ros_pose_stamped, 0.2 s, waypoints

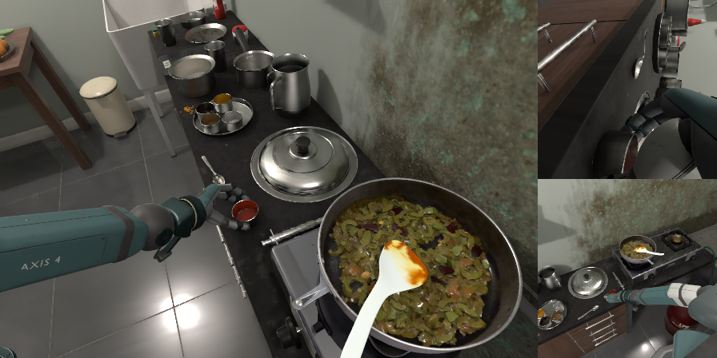R 220 619 24, 61 36 -71, -51 86 0, 50, tips 15 12 125, 21 77 126, 4 78 126. Camera 482 286 589, -32 58 -74, 92 38 -10
pose: {position: {x: 0.2205, y: 0.6186, z: 0.0240}, orientation: {x: -0.244, y: 0.891, z: 0.100, w: 0.369}}
gripper: {position: 0.0502}
thumb: {thumb_x: 0.0153, thumb_y: 0.0121, thumb_z: 0.1246}
index: {index_x: 0.0209, index_y: 0.0769, index_z: 0.1257}
middle: {middle_x: 0.0038, middle_y: 0.0779, middle_z: 0.1256}

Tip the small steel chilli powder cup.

pose: {position: {x: 0.2205, y: 0.6188, z: 0.0268}, orientation: {x: -0.244, y: 0.891, z: 0.101, w: 0.369}}
gripper: {position: 0.0352}
thumb: {thumb_x: 0.0163, thumb_y: 0.0331, thumb_z: 0.1217}
index: {index_x: 0.0203, index_y: 0.0623, index_z: 0.1235}
middle: {middle_x: 0.0040, middle_y: 0.0695, middle_z: 0.1241}
